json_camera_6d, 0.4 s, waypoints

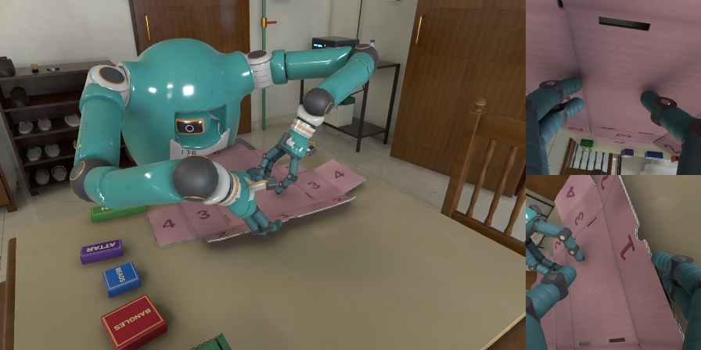R 12 61 743, 50 24 83, 16 92 -36, 77, tips 0 -46 146, 12 45 147, -12 50 147. L 24 17 924, -48 85 23, 48 47 -74, 57, tips 0 36 145, 12 -38 146, -12 -37 146. Base. Camera 475, 0 -89 -46
{"right": {"position": [0.012, 0.061, 0.743], "rotation": [0.851, -0.316, -0.419, 0.162, 0.918, -0.362], "gripper": 0.077, "thumb": [0.000, -0.046, 0.146], "index": [0.012, 0.045, 0.147], "middle": [-0.012, 0.050, 0.147]}, "left": {"position": [0.024, 0.017, 0.924], "rotation": [0.731, 0.246, 0.637, 0.484, 0.471, -0.737], "gripper": 0.057, "thumb": [0.000, 0.036, 0.145], "index": [0.012, -0.038, 0.146], "middle": [-0.012, -0.037, 0.146]}, "base": [0.000, 0.000, 0.000]}

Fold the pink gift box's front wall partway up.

{"right": {"position": [0.003, 0.035, 0.746], "rotation": [0.835, -0.041, -0.548, -0.116, 0.962, -0.249], "gripper": 0.072, "thumb": [0.000, -0.047, 0.146], "index": [0.012, 0.046, 0.147], "middle": [-0.012, 0.039, 0.146]}, "left": {"position": [0.026, 0.023, 0.929], "rotation": [0.727, 0.231, 0.646, 0.489, 0.487, -0.724], "gripper": 0.064, "thumb": [0.000, 0.043, 0.146], "index": [0.012, -0.038, 0.147], "middle": [-0.012, -0.038, 0.146]}, "base": [0.000, 0.000, 0.000]}
